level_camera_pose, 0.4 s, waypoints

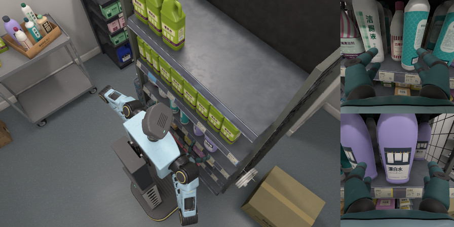R 153 1559 570, 77 0 63, 63 -1 -77, 112, tips 19 -70 129, 19 70 129, -19 70 129, -19 -69 129. L -125 1551 886, 69 0 72, 72 0 -69, 78, tips 19 47 131, 19 -47 132, -19 -47 131, -19 48 131. Base. Camera 1655, -3 88 48, 100 3 0
R538890392577500563563499423112t500500500i500500500m500500500r500500500 L469888471569500572572500431078t500500500i500500500m500500500r500500500 B500500500

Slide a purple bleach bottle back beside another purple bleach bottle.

R553897404577500564564500423112t500500501 L469888471569501572572500431079t500501500
